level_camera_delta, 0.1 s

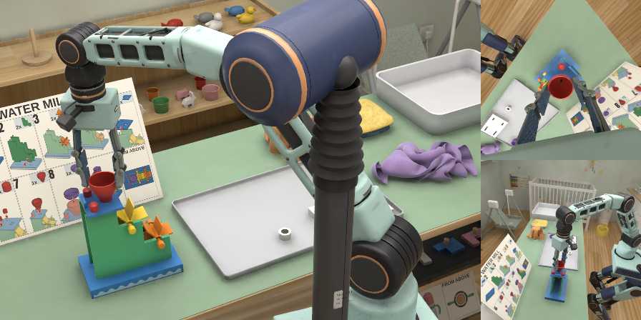R -301 821 1240, 0 100 0, -99 0 12, 55. Base. Camera 1070, -2 54 84, 100 3 0

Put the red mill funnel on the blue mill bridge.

R500501500500500500520
